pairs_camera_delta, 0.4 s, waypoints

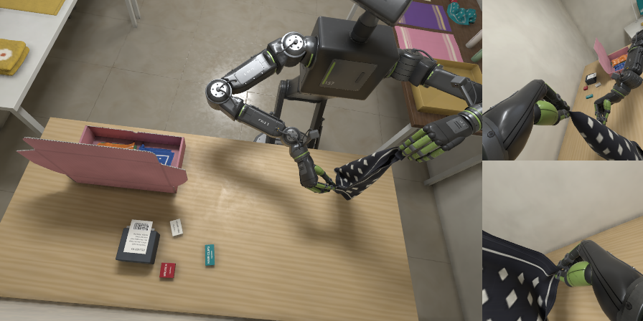R 313 90 922, 85 45 28, -30 84 -44, 0, tips 16 39 126, 22 52 126, 3 47 126, -12 47 122, -28 49 109. L 446 -32 719, -47 52 71, 78 -12 61, 0, tips 14 -41 125, 21 -51 126, 4 -51 126, -13 -47 122, -27 -49 110. Base. Camera 1082, 10 -42 -90

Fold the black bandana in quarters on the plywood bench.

R: position x=-15 y=-6 z=-13 rotation rx=-0.7 ry=-8.9 rz=+5.0 thumb thumb_x=+1 thumb_y=+20 thumb_z=-7 index index_x=-2 index_y=-14 index_z=-4 middle middle_x=+1 middle_y=-5 middle_z=-3 ring ring_x=+0 ring_y=+0 ring_z=+0 little little_x=+0 little_y=+0 little_z=+0 | L: position x=+11 y=+7 z=+4 rotation rx=+1.0 ry=-2.7 rz=-7.2 thumb thumb_x=+3 thumb_y=-22 thumb_z=-10 index index_x=-1 index_y=+12 index_z=-5 middle middle_x=+0 middle_y=+7 middle_z=-3 ring ring_x=+0 ring_y=+0 ring_z=+0 | base forward=+0 left=+0 turn_left=+0.0
